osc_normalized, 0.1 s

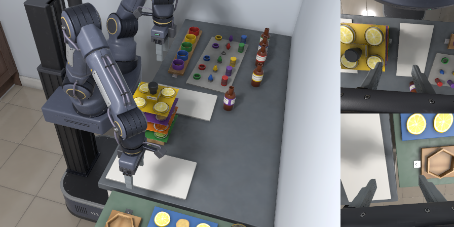R 368 -472 980, 0 0 -100, 0 -100 0, 80. L 329 -60 1150, 0 0 -100, 2 100 0, 55. Camera 642 -1069 1876, -19 69 -70, 96 28 2

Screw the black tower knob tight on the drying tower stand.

[0.000, 0.000, 0.000, 0.000, 0.000, 0.000, -0.46, -0.002, 0.037, 0.003, -0.003, 0.001, 0.038, -0.01]
